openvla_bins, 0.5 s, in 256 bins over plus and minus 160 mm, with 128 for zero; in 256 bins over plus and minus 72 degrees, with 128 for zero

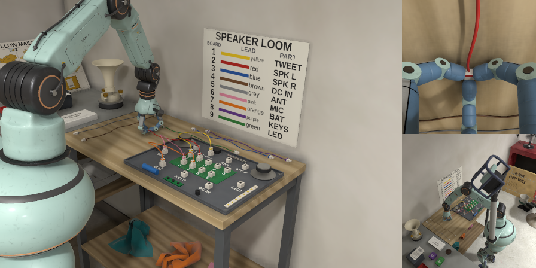R -216 -9 1551, -7 89 45, -98 3 -20, 8, tips 0 -13 132, 11 7 132, -9 6 129. Base. Camera 603, 2 -92 -39

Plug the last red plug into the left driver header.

131 106 117 128 133 130 0 128 126 129 130 129 130 126 130 131 128 128 128
